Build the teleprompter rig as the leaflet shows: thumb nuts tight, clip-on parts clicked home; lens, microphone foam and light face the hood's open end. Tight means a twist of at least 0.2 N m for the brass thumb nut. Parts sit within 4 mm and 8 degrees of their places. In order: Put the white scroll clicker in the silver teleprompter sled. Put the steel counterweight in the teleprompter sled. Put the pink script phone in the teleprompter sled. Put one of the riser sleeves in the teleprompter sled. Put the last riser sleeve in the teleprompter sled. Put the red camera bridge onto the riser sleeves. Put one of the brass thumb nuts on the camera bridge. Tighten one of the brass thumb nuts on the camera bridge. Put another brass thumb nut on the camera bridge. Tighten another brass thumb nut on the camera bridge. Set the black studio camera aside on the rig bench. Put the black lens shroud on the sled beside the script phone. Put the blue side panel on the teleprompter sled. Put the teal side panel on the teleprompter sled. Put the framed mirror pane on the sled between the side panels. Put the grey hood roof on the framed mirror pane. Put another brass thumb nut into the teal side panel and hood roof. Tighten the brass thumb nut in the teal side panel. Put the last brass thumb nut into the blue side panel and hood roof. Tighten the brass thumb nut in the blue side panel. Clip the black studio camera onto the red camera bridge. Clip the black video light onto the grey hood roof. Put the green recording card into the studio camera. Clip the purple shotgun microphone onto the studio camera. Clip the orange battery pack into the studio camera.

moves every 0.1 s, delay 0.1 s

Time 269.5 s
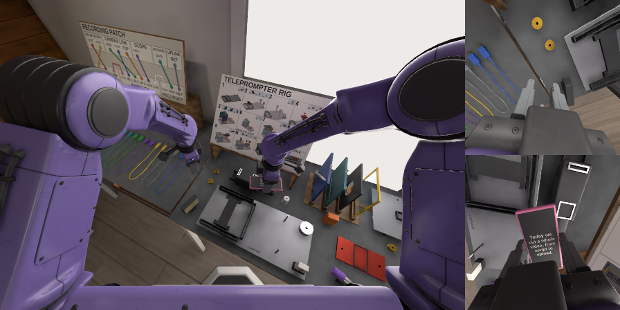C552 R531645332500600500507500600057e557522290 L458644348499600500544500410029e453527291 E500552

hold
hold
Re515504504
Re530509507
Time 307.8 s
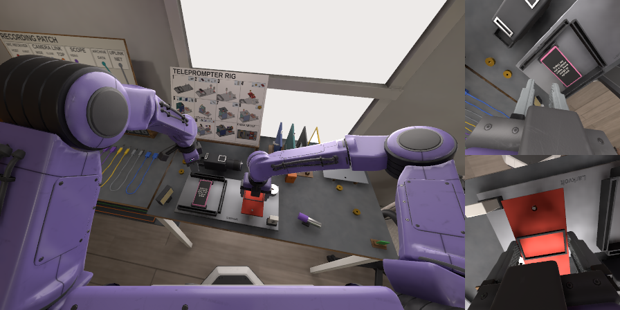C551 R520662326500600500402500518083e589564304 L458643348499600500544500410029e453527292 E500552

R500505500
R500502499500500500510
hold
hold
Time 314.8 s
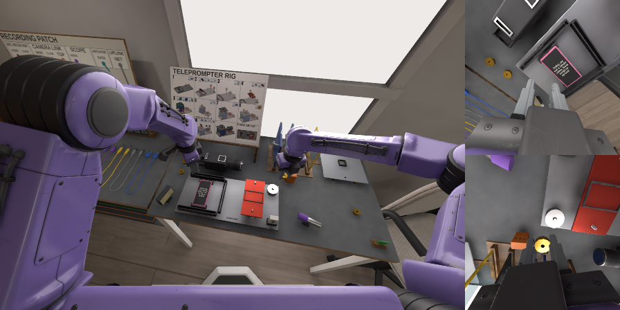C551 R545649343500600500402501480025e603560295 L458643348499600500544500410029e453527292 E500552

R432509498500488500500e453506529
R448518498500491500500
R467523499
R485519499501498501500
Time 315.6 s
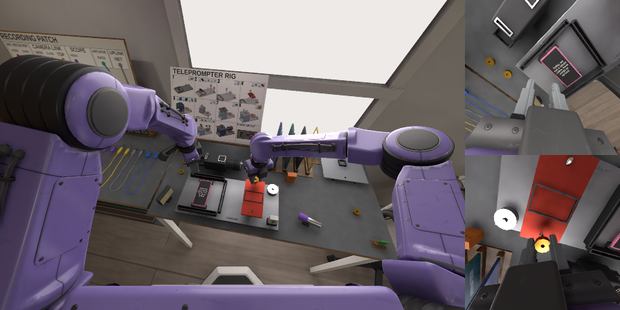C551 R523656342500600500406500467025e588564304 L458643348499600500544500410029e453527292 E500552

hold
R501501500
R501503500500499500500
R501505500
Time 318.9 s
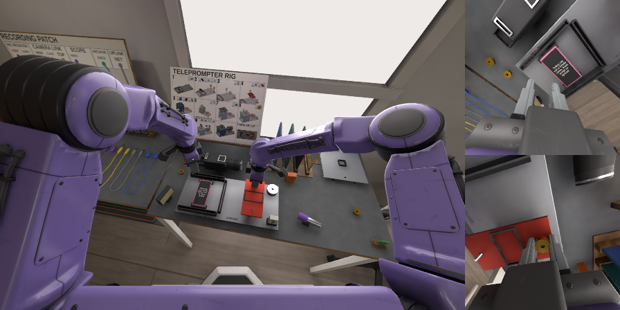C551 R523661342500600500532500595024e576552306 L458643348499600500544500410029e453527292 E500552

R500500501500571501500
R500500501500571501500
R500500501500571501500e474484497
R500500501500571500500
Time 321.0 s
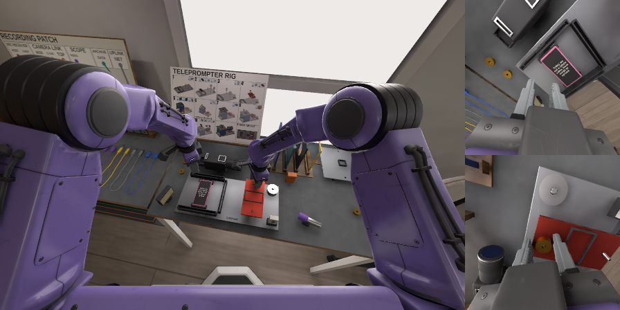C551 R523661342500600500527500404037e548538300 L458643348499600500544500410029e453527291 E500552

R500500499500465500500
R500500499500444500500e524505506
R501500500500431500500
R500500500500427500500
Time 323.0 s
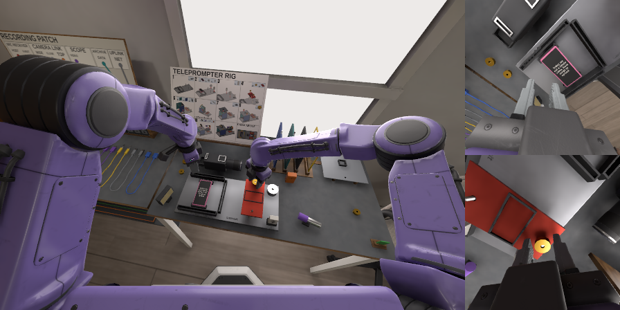C551 R523661342500600500432500573037e583560305 L458643348499600500544500410029e453527292 E500552

R500500500501426500500e511517498
R501500500501438500500
R500500500500460500500
hold
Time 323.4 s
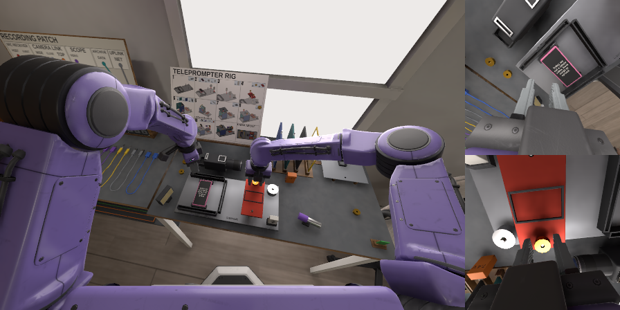C551 R523661342500600500400500494037e587565305 L458643348499600500544500410029e453527292 E500552

hold
R500500500500499500463
hold
hold
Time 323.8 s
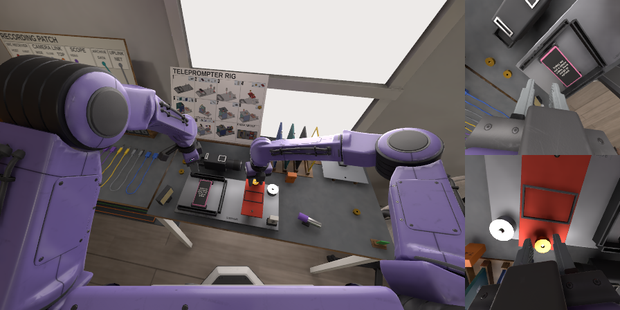C551 R523661342500600500401500484025e587566305 L458643348499600500544500410029e453527292 E500552

hold
R500500500500513500500
R500500500500535500500e496494501
R500500500500556500500
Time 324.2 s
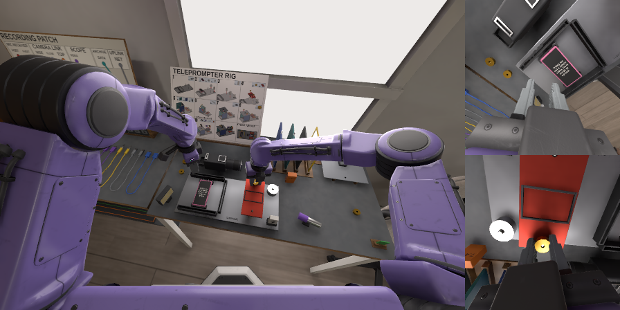C551 R523661342500600500400500496025e586565305 L458643348499600500544500410029e453527292 E500552

R500500500500568500500e493487501
R500500500500573500500
R500500500500574500500e490484501
R500500500500575500500
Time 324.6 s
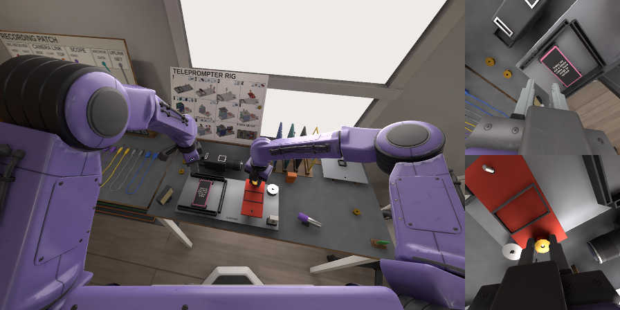C551 R523661342500600500420500559025e584562305 L458643348499600500544500410029e453527292 E500552

R499500500500574500500e487484501
R499500500500574500500
R499500500500575500500
R500500500500575500500e481481500
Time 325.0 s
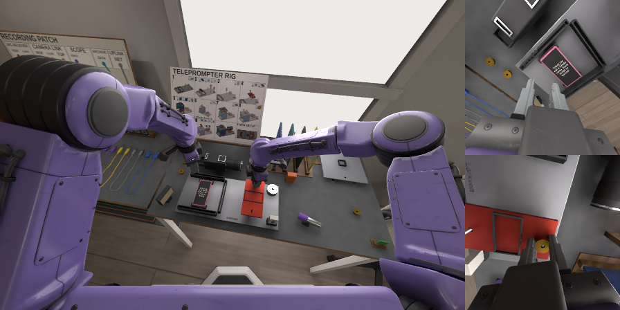C551 R523661342500600500490500599024e580556306 L458643348499600500544500410029e453527292 E500552

R500500500500575500500
R500500501500574501500
R500500501500574501500e477481498
R500500501500574501500
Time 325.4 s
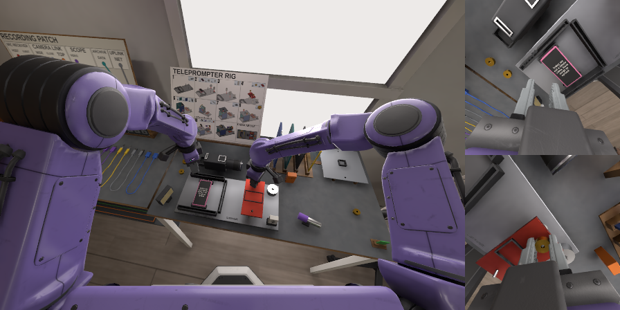C551 R523662342500600500567500574024e573550306 L458643348499600500544500410029e453527292 E500552

R500500501500575500500e474484497
R500500501500575500500
R500500501500575500500
R500500501500574501500
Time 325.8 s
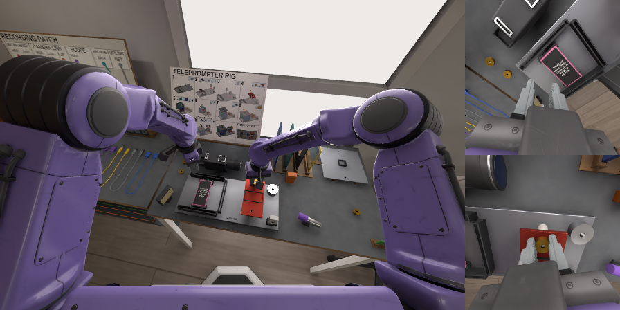C551 R523662342500600500600500500024e565544305 L458643349499600500544500410029e453527292 E500552

R500500501500574500500e470487493
R500500501500574500500
R500500501500575500500
R500500501500562500500
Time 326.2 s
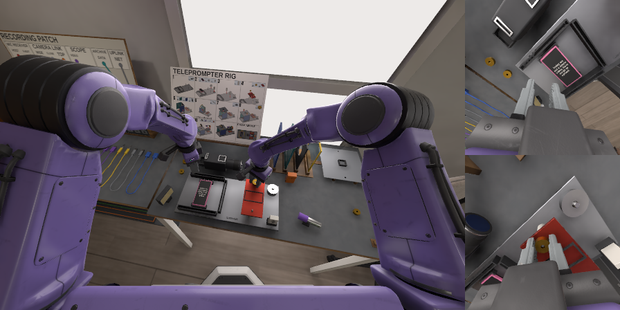C551 R523661342500600500567500426024e555540302 L458643348499600500544500410029e453527292 E500552

R500500501501540500500
hold
hold
hold
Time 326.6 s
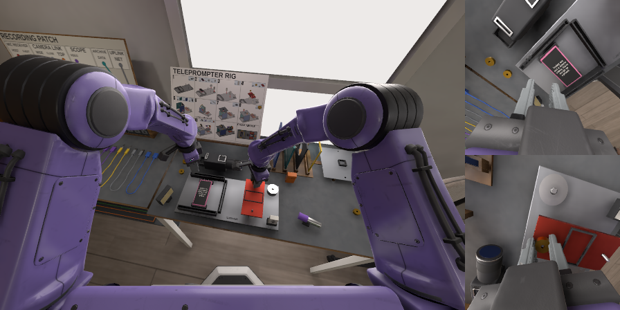C551 R523661342500600500528500404024e548538300 L458643348499600500544500410029e453527292 E500552

hold
R500500501500500500513
hold
R500500500
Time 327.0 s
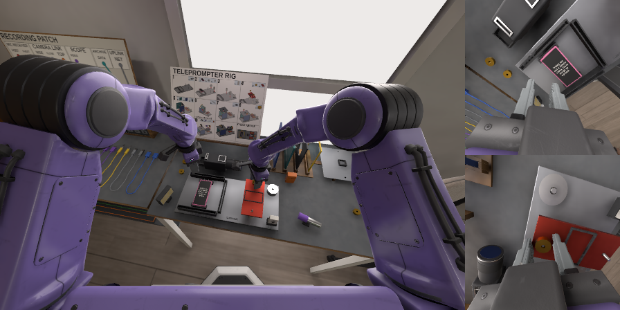C551 R523661342500600500528500404037e548538300 L458643348499600500544500410029e453527292 E500552

hold
R500499499500496500500
R500499499500476500500e512502503
R500500500500454500500
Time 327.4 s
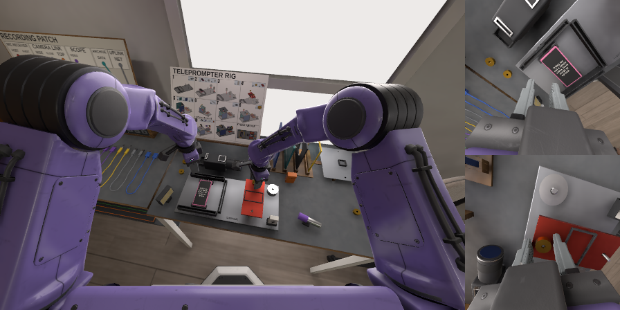C551 R523661342500600500530500405037e548538300 L458643348499600500544500410029e453527292 E500552

R501501500500436500500
R500501500501429500500e531510508
R500500500501427500500
R500499500501426500500
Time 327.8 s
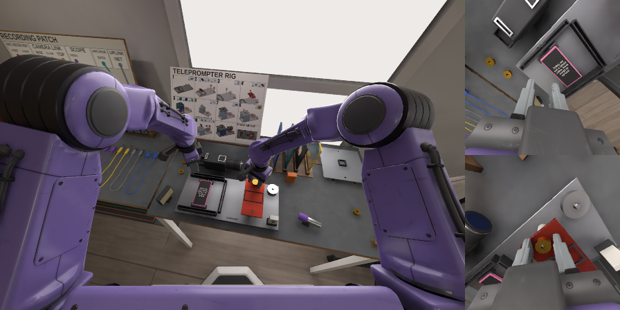C551 R523662342500600501588501453037e558541303 L458643348499600500544500410029e453527291 E500552

R500499500500426499500
R500500500500426499500e531517505
R500500500500426500500
R500500500500426500500
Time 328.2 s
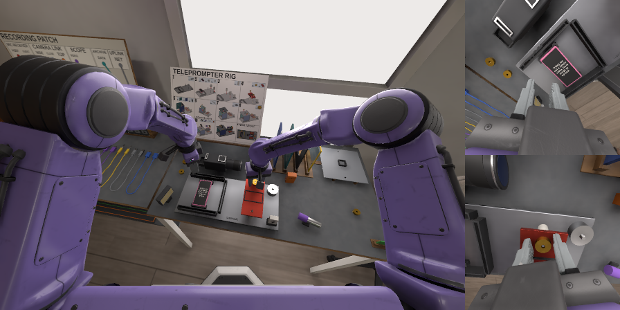C551 R523662342500600500597500524037e565544304 L458643348499600500544500410029e453527292 E500552

R501500501501426500500e527520502
R500500500501426500500
R500500500500426500500
R500500500500425499500e520521501
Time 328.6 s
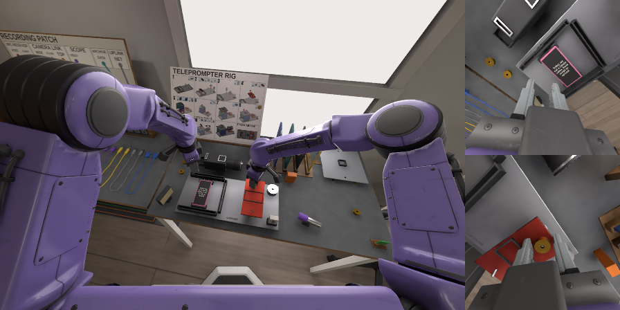C551 R523661342499600501548500588037e574550305 L458643348499600500544500410029e453527292 E500552

R500500500501425499500
R500500500501426500500
R500500500500426500500e516519499
R500500500500426500500
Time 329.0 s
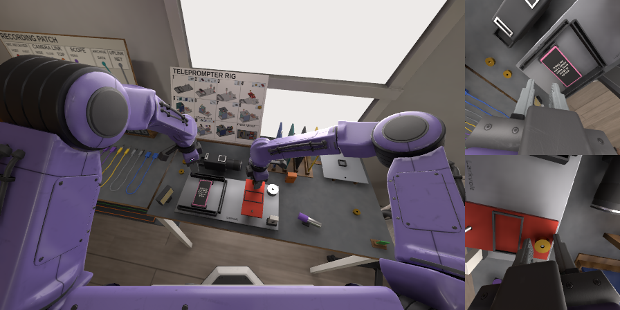C551 R523661342500600500467499594037e580556306 L458643348499600500544500410029e453527292 E500552

R500500500500426500500
R500500500501425500500e512517498
R500500500501425500500
R500500500501429500500e510517498
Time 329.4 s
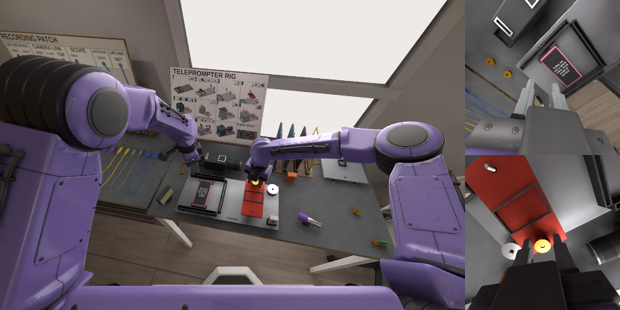C551 R523661342500600500408500539037e584562305 L458643348499600500544500410029e453527292 E500552

R500500500500449500500
R500500500500471500500
R500500500
R500500500500497500463
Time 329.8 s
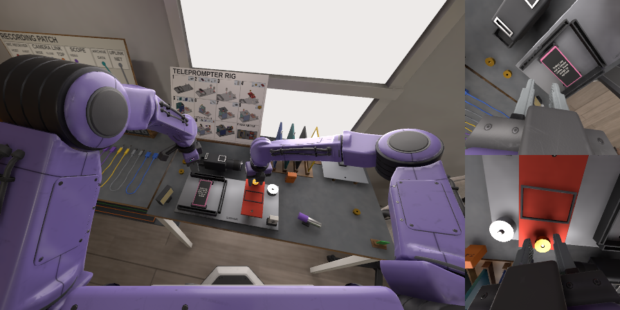C551 R523661342500600500401500485037e587566305 L458643348499600500544500410029e453527291 E500552

hold
hold
hold
R500500500500504500500
R500500500500524500500
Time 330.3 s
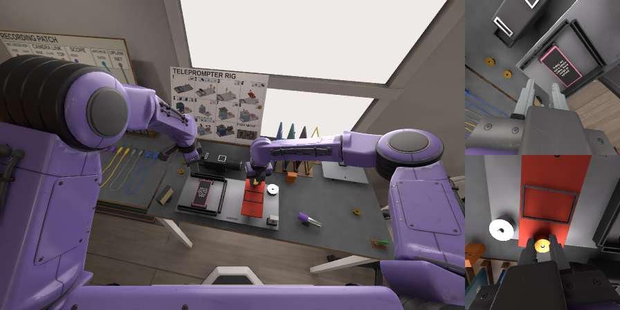C551 R523661342500600500401500484025e587566305 L458643348499600500544500410029e453527292 E500552

R500500500500546500500e495490501
R500500500500564500500
R500500500500571500500e490485502
R500500500500574500500
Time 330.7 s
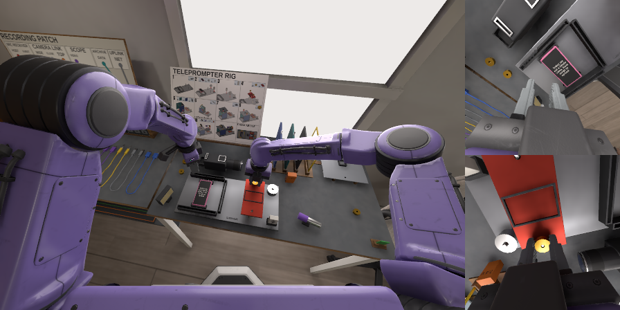C551 R523661342500600500405500532025e586564305 L458643348499600500544500410029e453527292 E500552

R500500500500574500500e490485501
R499500500500574500500
R499500500500574501500
R499500500500575501500e484483501
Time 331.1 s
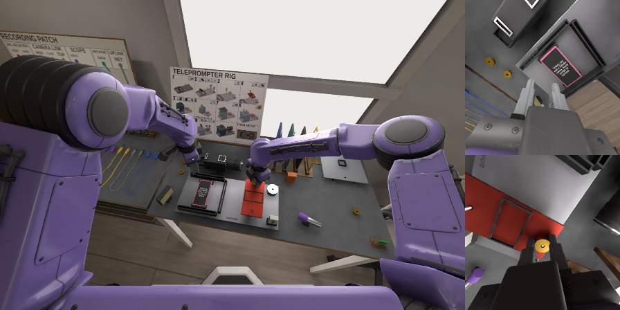C551 R523662342500600500460500591025e582559306 L458643348499600500544500410029e453527292 E500552

R499500500500575501500
R499500500500575500500
R499500501500575500500e480481499
R499500501500575500500
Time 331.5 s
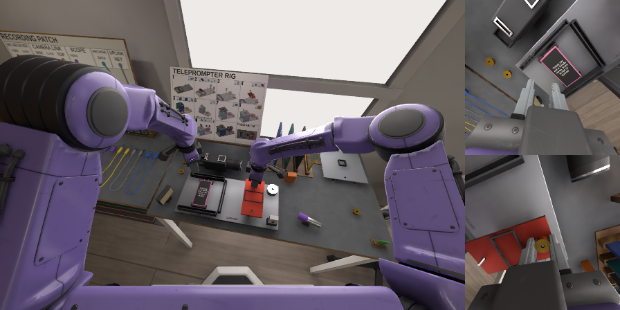C551 R523661342500600501541500591025e576552306 L458643349499600500544500410029e453527292 E500552

R499500501500575501500
R499500501500574501500e475482497
R500500501500574501500
R500500501500574500500
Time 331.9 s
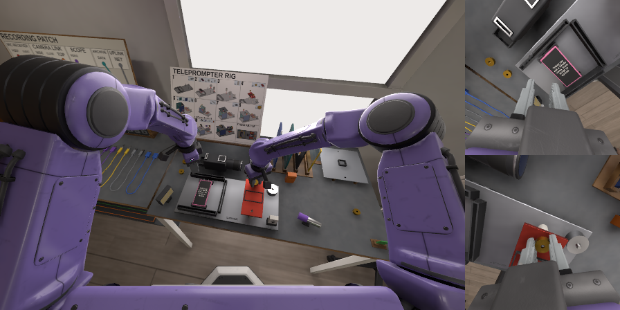C551 R523662342500600501595500531025e569546305 L458643349499600500544500410029e453527292 E500552

R500500500500575500500e471485495
R500500500500575500500
R500500500500575500500
R500500500500574500500
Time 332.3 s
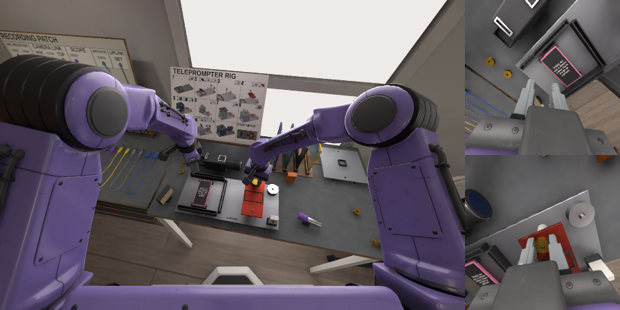C551 R523662342500600501587500450024e560541303 L458643348499600500544500410029e453527292 E500552

R500500501500570500500
R500500501500551500500
R500500501500529500500
hold
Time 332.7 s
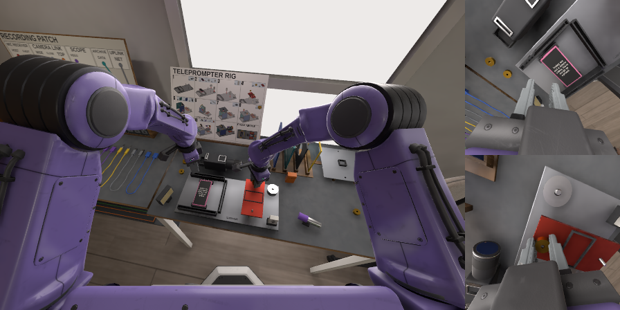C551 R523662342500600500533500406024e550538301 L458643349499600500544500410029e453527292 E500552

hold
hold
hold
R500500501500499500513
hold
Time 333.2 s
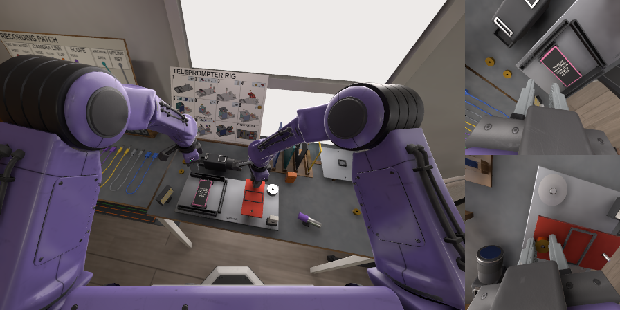C551 R523662342500600500528500404024e549538301 L458643348499600500544500410029e453527292 E500552

hold
R500500500500500500500
R500500499500488500500e508501502
R500500499500466500500
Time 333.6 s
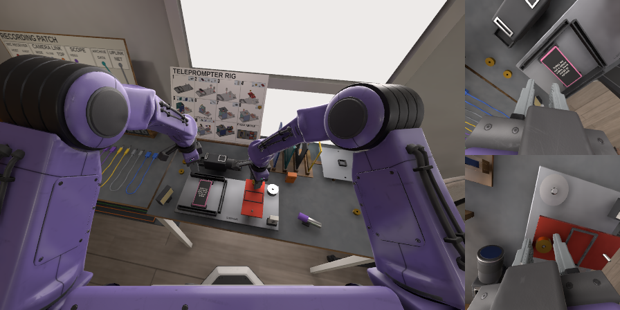C551 R523662342500600500528500404037e549538300 L458643348499600500544500410029e453527291 E500552

R500500499500444500500
R500500500500431500500e530509507
R500500500500427500500
R500500500500426500500
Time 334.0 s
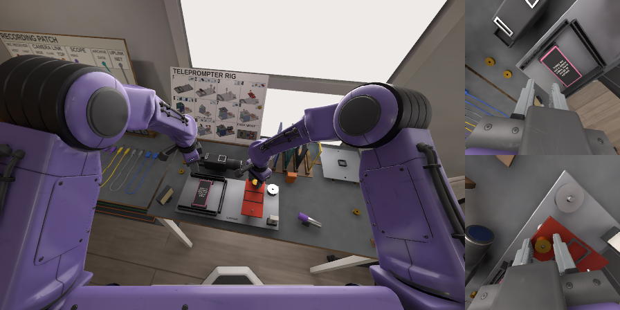C551 R523662342500600500570500428037e555540302 L458643348499600500544500410029e453527292 E500552

R500500500501426499500e532515506
R500499500501426500500
R500500500501426500500
R501500500500426500500
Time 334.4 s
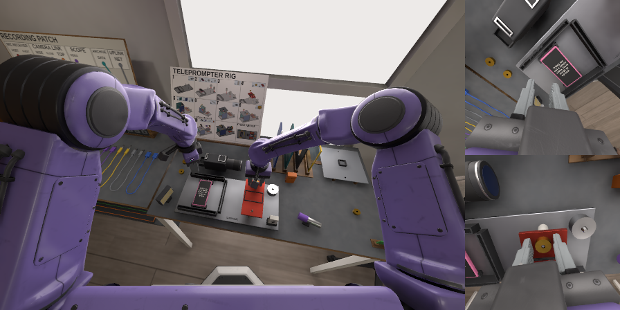C551 R523662342500600501600500503037e565544304 L458643348499600500544500410029e453527292 E500552

R501500500500426499500e526520503
R500500501500426499500
R500500500500426500500
R500500501501426500500e521519500
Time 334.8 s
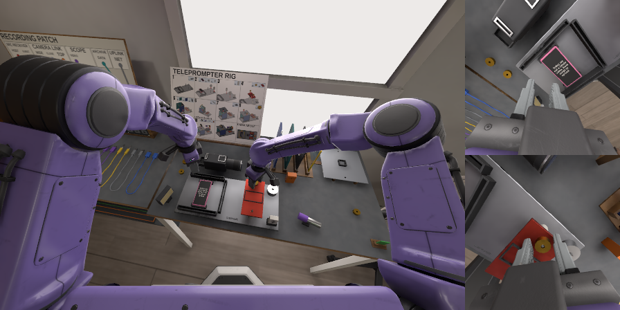C551 R523662342500600500565500576037e574550306 L458643348499600500544500410029e453527292 E500552

R500500500501426500500
R500500500501425500500e519520499
R500500500500425500500
R500500500500426500500
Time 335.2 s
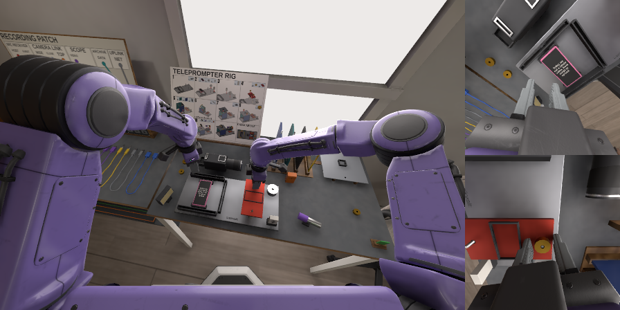C551 R523662342500600500487500599037e580556306 L458643348499600500544500410029e453527292 E500552

R500500500500426500500e514518498
R500500500501426500500
R500500500501425500500
R500500500501425500500e510516498
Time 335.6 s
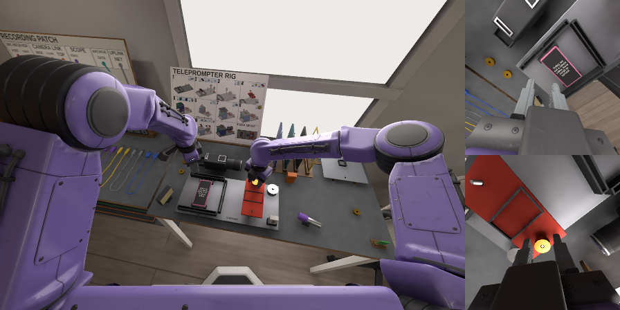C551 R523662342500600500418500557037e584562305 L458643348499600500544500410029e453527292 E500552

R500500500500438499500
R500500500500460499500
hold
hold
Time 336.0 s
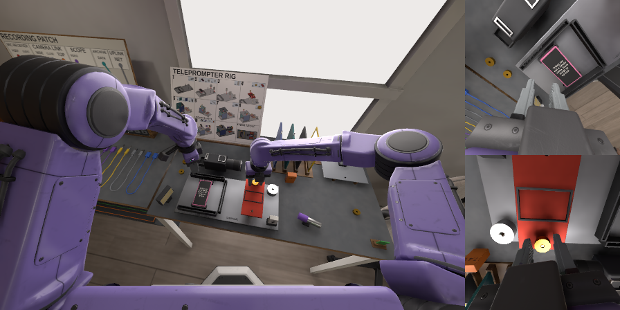C551 R523662342500600500401500489037e587566305 L458643348499600500544500410029e453527292 E500552

R500500499500499501463
hold
hold
R500500500
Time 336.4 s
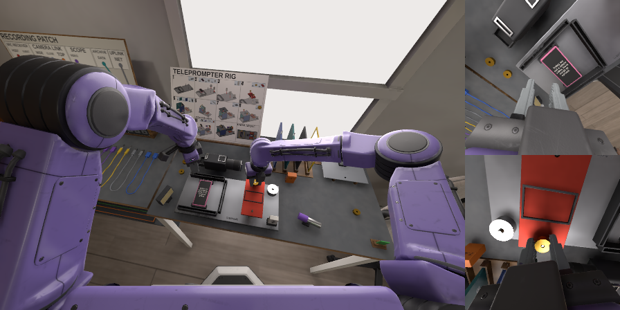C551 R523662342500600500401500484025e587567305 L458643348499600500544500410029e453527292 E500552

R500500500500513500500
R500500500500535500500e496494501
R500500500500556500500
R500500500500568500500e494488501
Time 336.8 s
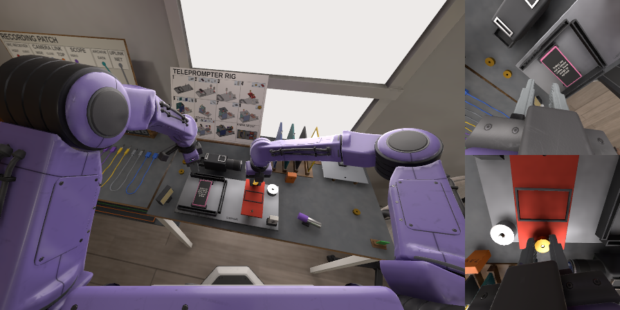C551 R523662342500600500400500504025e586566305 L458643348499600500544500410029e453527292 E500552

R500500500500573500500
R500500500500574500500
R500500500500575500500e489483501
R500500500500574500500
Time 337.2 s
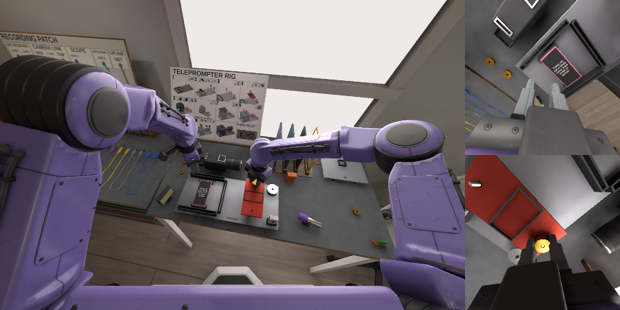C551 R523662342500600500434500575025e584561305 L458643348499600500544500410029e453527292 E500552

R499500500500575500500
R499500500500574500500e483482501
R499500500500575501500
R499500500500575501500
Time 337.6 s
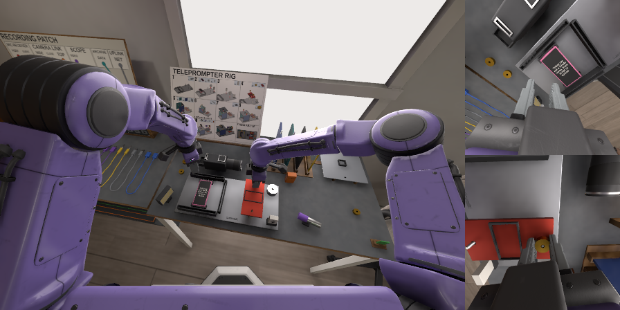C551 R523662342500600500511500599025e579555306 L458643349499600500544500410029e453527292 E500552

R499500501500575501500e480482499
R499500501500574500500
R500500501500574500500
R500500501500574500500e474482497
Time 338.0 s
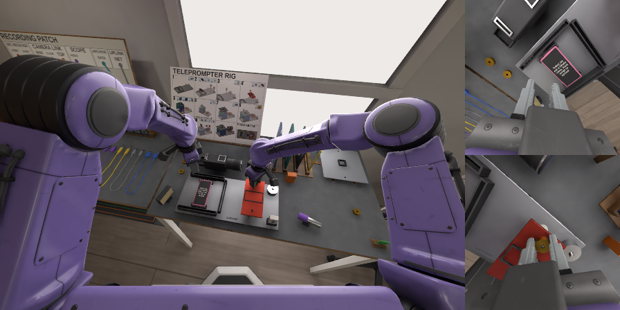C551 R523662342500600501581500559025e572549306 L458643349499600500544500410029e453527292 E500552

R500500500500575500500
R500500500500575501500
R500500500500575501500e471485495
R500500500500574501500
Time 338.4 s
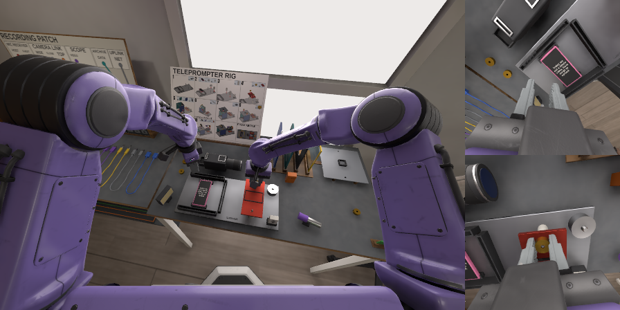C551 R523662342500600501598500479024e563543304 L458643348499600500544500410029e453527292 E500552

R500500500500574500500
R500500500500574500500e471490493
R500500501500562500500
R500500501500540500500
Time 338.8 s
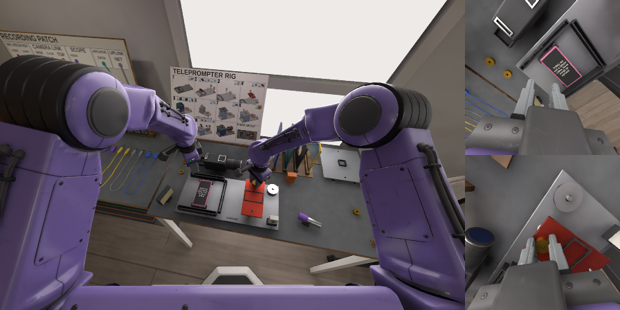C551 R523662342500600500551500414024e554539302 L458643348499600500544500410029e453527292 E500552

hold
hold
hold
hold
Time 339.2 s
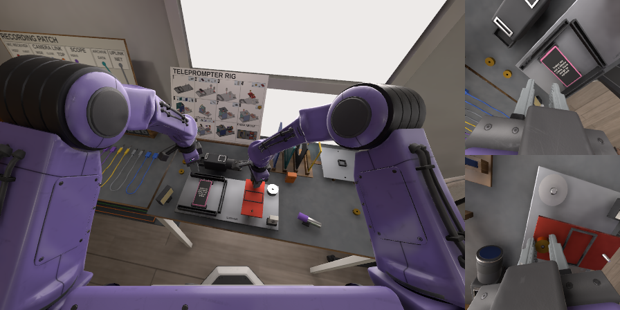C551 R523662342500600500528500404024e550538301 L458643349499600500544500410029e453527292 E500552

R500500501500500500513
hold
R500500500
hold
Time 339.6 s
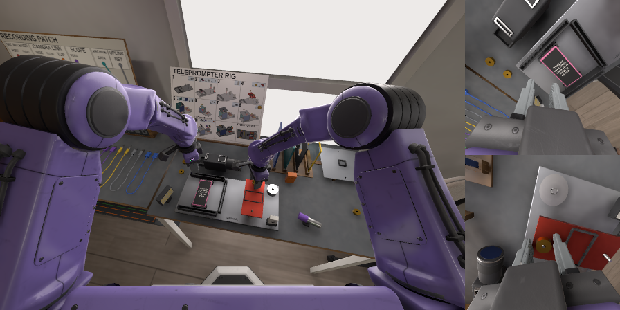C551 R523662342500600500528500404037e550539301 L458643348499600500544500410029e453527291 E500552

R500499499500496500500
R500500499500477500500
R500500499500454500500
R500500500500436500500e527509507
